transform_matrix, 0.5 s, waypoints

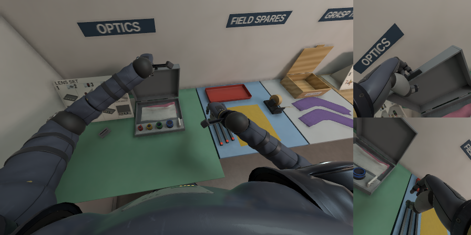R 434 -232 992, 21 0 -98, 98 0 21, 11, tips 15 28 124, 15 66 125, 7 43 74, -10 40 66, -21 39 60. L 695 34 1117, 43 0 -90, -90 1 -43, 17, tips 15 -25 124, 15 -70 125, 6 -43 74, -10 -40 66, -22 -39 59. Base. Head -9 57. Camera 120 -11 1509, 54 -9 -84, -16 -99 0
right matrix: 0.005 0.978 0.210 0.434 1.000 -0.004 -0.002 -0.232 -0.001 0.210 -0.978 0.992; gripper: 0.011; thumb: 0.015 0.028 0.124; index: 0.015 0.066 0.125; middle: 0.007 0.043 0.074; ring: -0.010 0.040 0.066; little: -0.021 0.039 0.060
left matrix: -0.008 -0.905 0.426 0.695 -1.000 0.007 -0.005 0.034 0.002 -0.426 -0.905 1.117; gripper: 0.017; thumb: 0.015 -0.025 0.124; index: 0.015 -0.070 0.125; middle: 0.006 -0.043 0.074; ring: -0.010 -0.040 0.066; little: -0.022 -0.039 0.059
base: 0.000 0.000 0.000
head: -0.157 0.993

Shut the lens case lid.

right gripper: 0.012; index: 0.015 0.066 0.126; middle: 0.007 0.043 0.075; ring: -0.010 0.040 0.065; little: -0.021 0.040 0.059
left matrix: -0.008 -0.884 0.467 0.637 -1.000 0.006 -0.007 0.035 0.003 -0.467 -0.884 1.102; index: 0.015 -0.069 0.126; middle: 0.006 -0.044 0.075; little: -0.021 -0.040 0.058
